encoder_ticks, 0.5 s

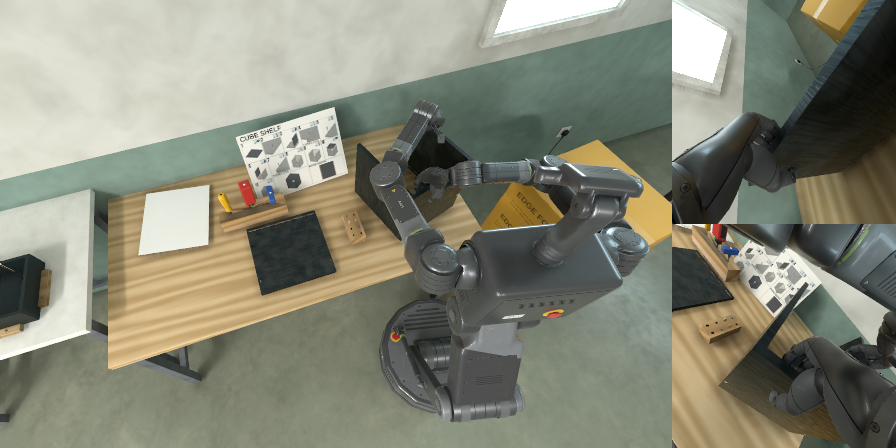R joints 74 6 -78 108 44 -87 61, 382 130 1024, 0 0 -100, 83 56 0, 37, tips 15 21 124, 21 73 126, 4 73 125, -13 74 122, -28 76 109. L joints 78 14 -70 54 71 -54 -35, 684 53 1022, 34 17 -93, -44 90 0, 37, tips 15 -21 124, 21 -73 125, 4 -73 125, -12 -74 121, -27 -75 109. Torso joints 359. Base. Camera -306 489 2033, 51 -3 -86, -9 -100 -2
2884,2112,1161,3275,2547,1057,2744,37,15,21,124,21,73,126,4,73,125,-13,74,122,-28,76,109,2941,2206,1256,2659,2852,1429,1650,37,15,-21,124,21,-73,125,4,-73,125,-12,-74,121,-27,-75,109,359,0,0,2048

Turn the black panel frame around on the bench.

2884,2112,1160,3275,2546,1058,2744,25,15,26,124,21,69,125,4,65,126,-13,67,122,-28,70,109,2940,2207,1256,2661,2852,1430,1652,25,15,-28,125,21,-68,125,4,-67,125,-12,-67,121,-27,-70,109,359,0,0,2048
